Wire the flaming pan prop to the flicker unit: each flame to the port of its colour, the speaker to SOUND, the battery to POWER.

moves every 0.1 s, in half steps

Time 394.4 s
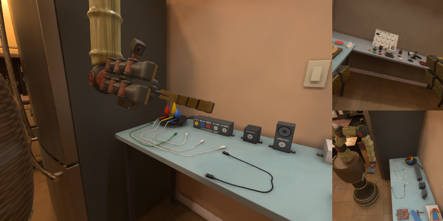C514 R511511304568507427432466435132e460401352

R498496500500500500460
R494498504500500500460
R489498512502500500460
R483500527506504498500
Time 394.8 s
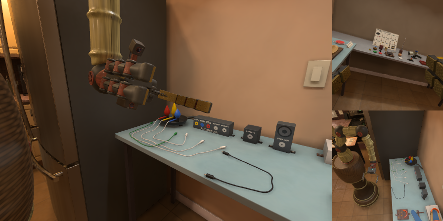C514 R510511305567508426432467434130e460401353

R476500543514508499500
R470504555530516497460
R465506563550524496460
R463508566564532497460
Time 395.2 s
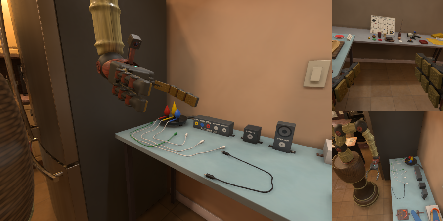C514 R505513318558526423423486438098e451394359

R461508568574536497460
R461508570578538497460
R463508572578538495460
R465508573578538495460
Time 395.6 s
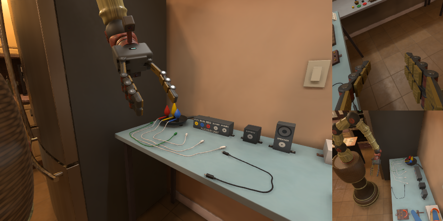C514 R497515333541563434409518462061e440377352

R463508574578538497463
R463508574578538497500
R463506574578538495500
R465506573578538495500
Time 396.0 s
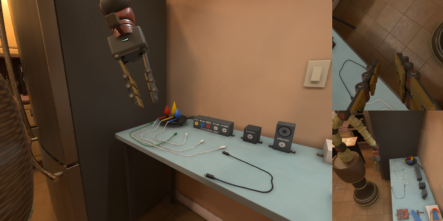C514 R490517349531589468406533502029e430365340

R465506573578538497500
R467504567572536497500
R471502559564530497500
R474502553558526497500
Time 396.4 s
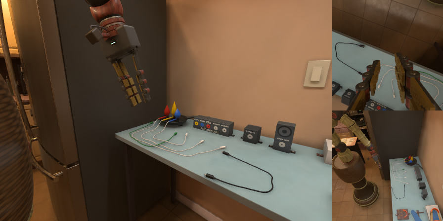C514 R484519363532595506412527540029e421362329

R474502549550524498500
R474502549544520500500
R474502549540518500500
R476502545530514497500
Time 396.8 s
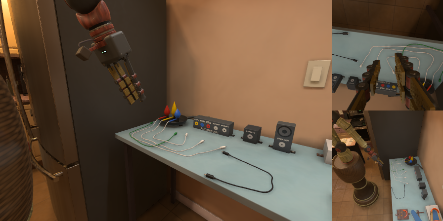C514 R479520374536589529420513559029e411369320

R476502539520508499500
R481502529510504500500
R489500520
R498500508502500500500
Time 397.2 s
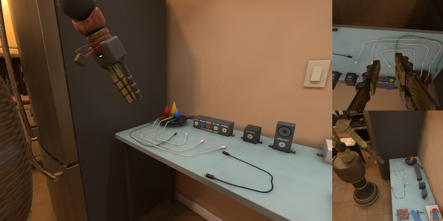C514 R476520380537587533422510562029e404376317

R500498500
R498498496
hold
hold
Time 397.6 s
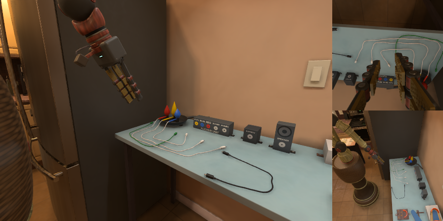C514 R476520380537587533422510562029e404376317

hold
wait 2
R500496496
R498494496
hold
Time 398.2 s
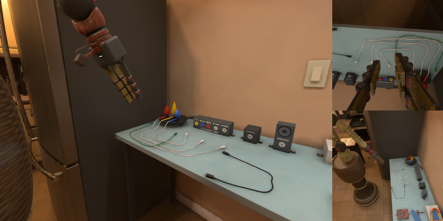C514 R476520380537587533422510561029e404375317

hold
R500498498
hold
B502499500
B508495500
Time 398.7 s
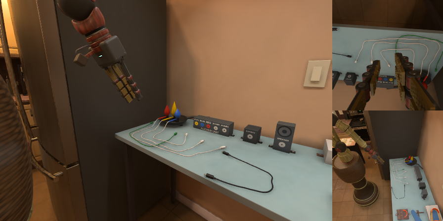C514 R476520380537587533422510561029e404375317

B516488500
B524482500
B532478500
B537474500
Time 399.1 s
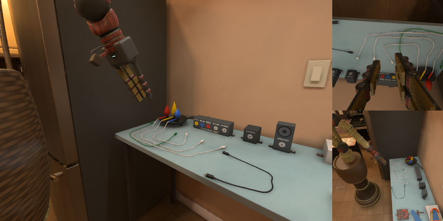C514 R486520384538586534422510562029e416375322

B541471500
B542470500
B541471500
B538473500
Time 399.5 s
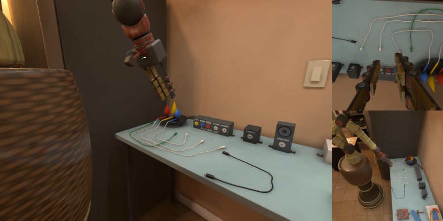C514 R506520393537587533422510561029e434375329

B534477500
B528481500
B520486500
B512492500
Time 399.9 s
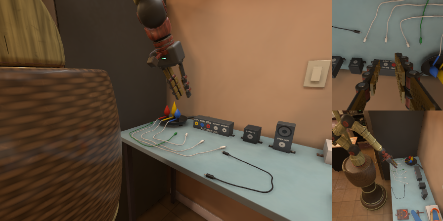C514 R520520399537587533422510561029e448375335

hold
hold
hold
hold
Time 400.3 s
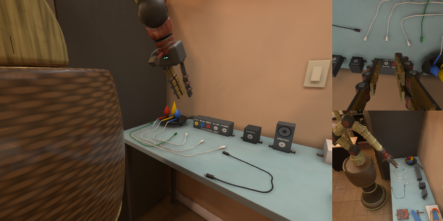C514 R520520399538586534422510561029e449375336

hold
hold
hold
hold
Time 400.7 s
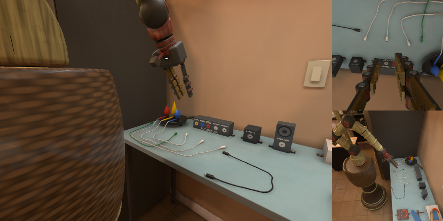C514 R521520400537587533422510561029e449375336

hold
hold
hold
hold
hold
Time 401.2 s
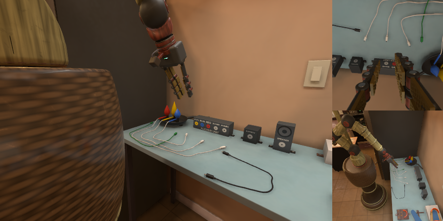C514 R521520399537587533422510561029e449375336

hold
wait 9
R502506506
R503516514500498502500
R505530526496496504500
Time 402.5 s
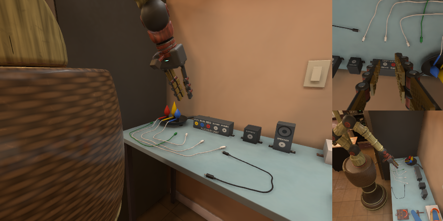C514 R521523401536587533421510561029e451377338

R506540536494494506500
R506544538492490510500
R504538534489488512500e571502573
R507536532489488512500
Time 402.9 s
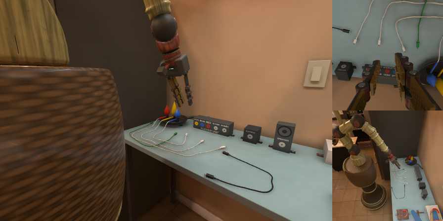C514 R523530409530591530417508556029e463377350

R504542534487486511500
R504552536485486513500
R508546538485488511500
R507538532488490509500e557516573
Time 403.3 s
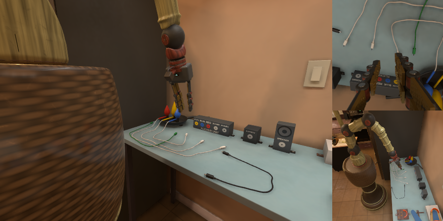C514 R524539416520595524413506548029e478377367

R503532524492490508500
R501526522490488508500
R503532526488488507500
R507540528488488509500
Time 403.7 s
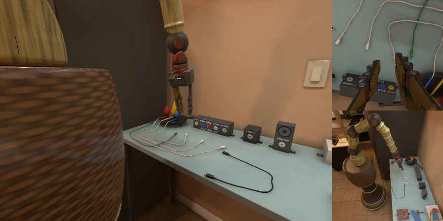C514 R524544420514597519409505542029e486379377

R507536526490492508500
R505522520492494504500
R501516514494494504500
R499516514496492504500
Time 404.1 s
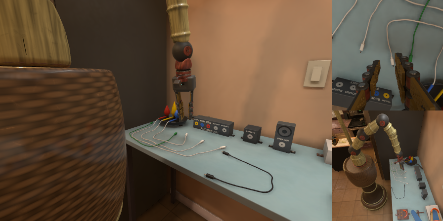C514 R526550425509599513407503537029e494383388

R501520512496492504500
R501522512496494506500
R502516508498496504500
hold
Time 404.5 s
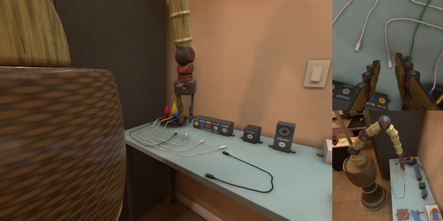C514 R526555427505599511406501533029e497387392

hold
hold
hold
hold
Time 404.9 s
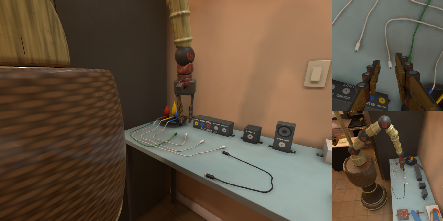C514 R526554427505599511406501533029e497387392

hold
hold
R500498500
R500496502502500500500
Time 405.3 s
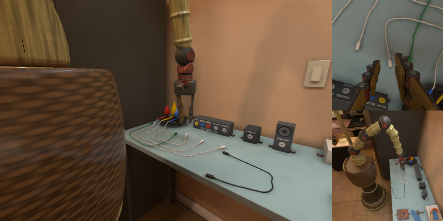C514 R526554427505599512406501533029e497388392

R502496506504500498500
R504498510504500498500
R505498512504498498500
R507498514506498496500
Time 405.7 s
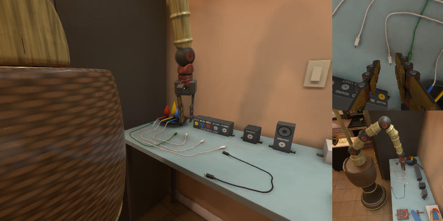C514 R527554430507599514405502532029e497388392

R511496517506500496500
R511496517506500496500
R515496519506500494500
R517498517506498492500
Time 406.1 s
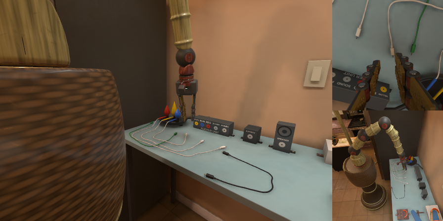C514 R530554434510598518406504533029e496389392

R519498517506498492500
R521498515504500492500
R523498513502500490500
R524498511502500490500
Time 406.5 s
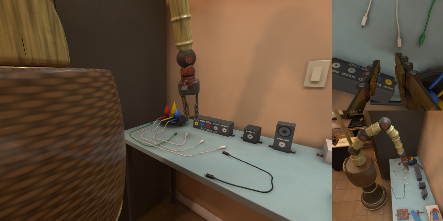C514 R535554438516597521406509532029e496391393

R524500507500500490500
R524498503498502490500
R524502497496502490500e511512519
R522504493494502490500
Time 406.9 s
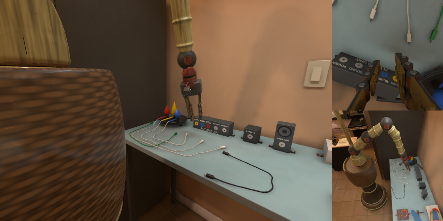C514 R541554440522595520407515533029e498391395

R523504489492502490500e501518512
R517506485490502494500
R509508482490500496500
R505508482488500497500
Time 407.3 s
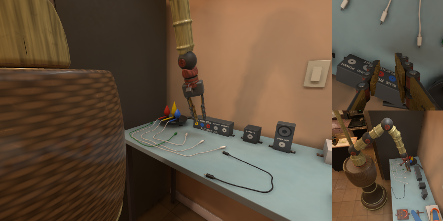C514 R545556437527595513408521532029e498393397

R501508482488502499500
R495508482490502502500
R489508483490500504500
R485508483490500506500
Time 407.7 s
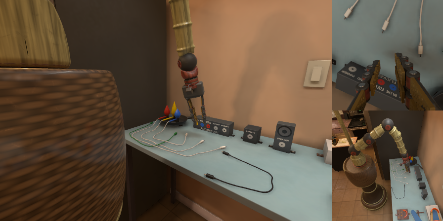C514 R543558434525597505407522531029e498395398

R481510485492500510500
R478510489492498510500
R476508493494498510500
R474506495493498512500
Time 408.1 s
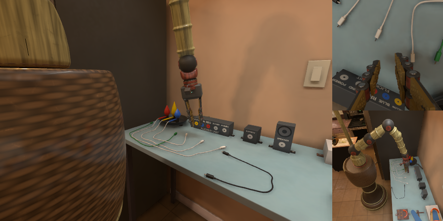C514 R539561433517598500406517529029e499396400

R472506497495498512500
R472506499497498512500
R472506503499498512500
R476502505499498512500
